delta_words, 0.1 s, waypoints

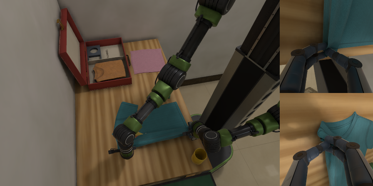R -69 1014 379, -10 91 40, -22 -41 89, 0, tips 0 0 140, 12 5 144, -12 1 143. L 294 1013 477, -8 94 32, -23 -33 92, 0, tips 0 5 141, 12 -7 144, -12 -6 144. Base. Camera 1050, 1 80 60, 100 -1 0

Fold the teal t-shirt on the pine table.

R right 5 down 14 near 20 tipaway 0t500519488i500481490m500484491 L right 5 down 15 near 19 tipaway 0t500481488i500517491m500516492 B500500500
